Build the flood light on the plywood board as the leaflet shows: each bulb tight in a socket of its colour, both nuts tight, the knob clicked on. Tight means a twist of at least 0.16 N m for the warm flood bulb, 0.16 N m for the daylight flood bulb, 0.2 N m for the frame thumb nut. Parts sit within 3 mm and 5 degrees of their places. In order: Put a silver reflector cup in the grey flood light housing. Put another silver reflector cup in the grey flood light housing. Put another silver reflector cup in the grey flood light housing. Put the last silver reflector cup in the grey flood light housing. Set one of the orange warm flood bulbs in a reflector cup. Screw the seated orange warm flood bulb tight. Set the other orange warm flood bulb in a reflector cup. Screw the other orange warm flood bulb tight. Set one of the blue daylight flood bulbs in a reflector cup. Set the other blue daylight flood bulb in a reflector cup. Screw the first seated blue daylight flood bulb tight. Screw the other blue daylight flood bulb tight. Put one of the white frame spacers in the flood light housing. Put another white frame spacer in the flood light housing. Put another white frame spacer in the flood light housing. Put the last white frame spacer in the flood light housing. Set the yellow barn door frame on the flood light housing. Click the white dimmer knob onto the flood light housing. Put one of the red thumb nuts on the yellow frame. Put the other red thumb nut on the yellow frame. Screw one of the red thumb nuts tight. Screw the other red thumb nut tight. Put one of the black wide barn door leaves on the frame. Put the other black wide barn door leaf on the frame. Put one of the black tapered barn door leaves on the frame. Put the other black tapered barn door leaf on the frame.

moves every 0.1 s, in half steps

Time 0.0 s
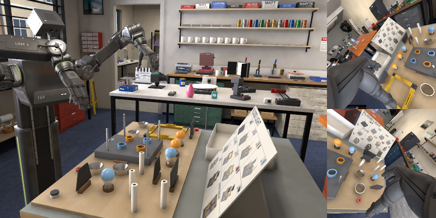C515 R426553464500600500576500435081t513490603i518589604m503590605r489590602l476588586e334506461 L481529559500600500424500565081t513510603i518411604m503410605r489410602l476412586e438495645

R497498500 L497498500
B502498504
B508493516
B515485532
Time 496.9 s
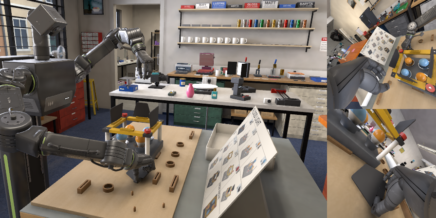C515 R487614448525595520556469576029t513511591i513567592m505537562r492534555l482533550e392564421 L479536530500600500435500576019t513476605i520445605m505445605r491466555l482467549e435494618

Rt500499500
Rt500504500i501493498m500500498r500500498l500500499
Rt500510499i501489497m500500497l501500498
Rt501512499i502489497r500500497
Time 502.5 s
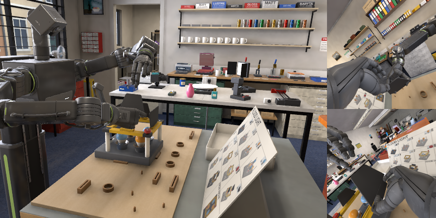C515 R475559451500534594600508497026t513513591i514565592m505538553r491536547l482535543e376545410 L477533461489591459497541591022t513478605i520444605m505444605r491466555l482467549e454518567

hold
hold
L496508499
L493518493501500499500
L491530489
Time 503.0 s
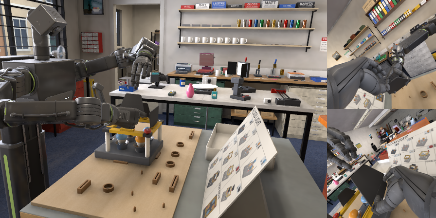C515 R475559451500534594600507497026t513513591i514565592m505538553r491536547l482535543e376546410 L477534460489591459497541591022t513478605i520444605m505444605r491466555l482467549e454518566

L491538483
L491542483
L492542485
Rt502512497 L492536488
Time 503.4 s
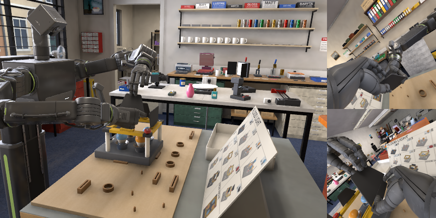C515 R475559451500534594600507497026t513513591i514565592m505538553r491536547l482535543e376546410 L476542456490591460497540591022t513478605i520444605m505444605r491466555l482467549e454522564

R499498504 L494528492
L494518495
L496510499
hold
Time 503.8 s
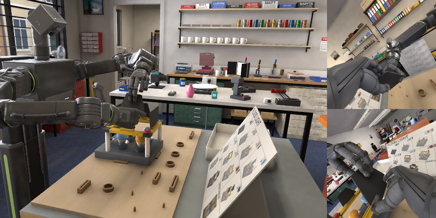C515 R475559451500534594600507497026t515513591i514564592m505538553r491536547l482535543e376546410 L475545455490591460497540591022t513478605i520444605m505444605r491466555l482467549e454524563

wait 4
L499498504
hold
hold
Lt500494500i500505500m500505500
hold
Lt500494500i500505500m500505500
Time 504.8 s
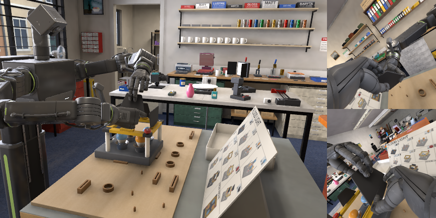C515 R475559451500534594600507497026t515513591i514565592m505538553r491536547l482535543e376546410 L476545455490591460497540591017t513476605i520446605m505446605r491466555l482467549e455524563

Lt500494500i500505500m500505500
Lt500495500i500505500m500505500
Lt500495500i500505500m500505500
Lt500494500i500506500m500505500
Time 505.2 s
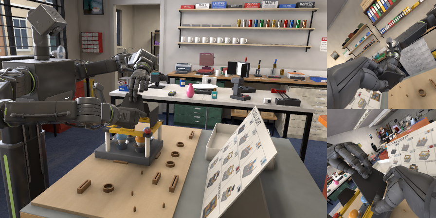C515 R475559451500534594600507497026t515513591i514565592m505538553r491536547l482535543e376546410 L476545455490591460497540591003t513469605i520453606m505453605r491466555l482467549e455524563

Lt500494500i500506500m500505500
Lt500496498i499502499m500502499
Lt501491496i498503498m500503498r500500498l501500499
Lt501485493i498506496m500505496l501500498
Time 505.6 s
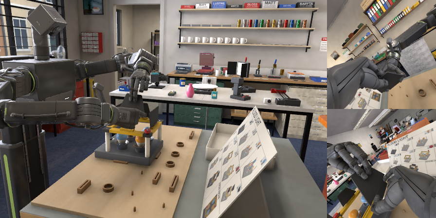C515 R475559451500534594600507497026t515513591i514565592m505538553r491536547l482535543e376546410 L476545455490591460497540591000t513468605i520456606m505455605r491466555l482467549e454524563

Rt499512497 Li499504497r500500497
Lt501484494i499507496m499507497l501500498
Lt501485495i498508497r500500498l500500498
Lr500500498
hold
